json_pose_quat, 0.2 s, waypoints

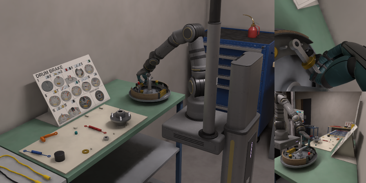R 493 -127 957, 1 -32 -95, 100 5 0, 5, tips 13 31 104, 20 48 106, 5 49 105. Base. Camera -597 1422 1689, 55 -74 -38, -81 -58 -3
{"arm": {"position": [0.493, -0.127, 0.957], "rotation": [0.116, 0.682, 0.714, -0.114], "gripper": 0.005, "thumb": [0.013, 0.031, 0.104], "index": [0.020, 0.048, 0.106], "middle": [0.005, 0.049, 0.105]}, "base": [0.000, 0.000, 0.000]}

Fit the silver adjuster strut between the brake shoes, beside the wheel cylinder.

{"arm": {"position": [0.493, -0.127, 0.954], "rotation": [0.110, 0.683, 0.714, -0.107], "gripper": 0.000, "thumb": [0.015, 0.048, 0.097], "index": [0.018, 0.038, 0.102], "middle": [0.004, 0.041, 0.101]}}
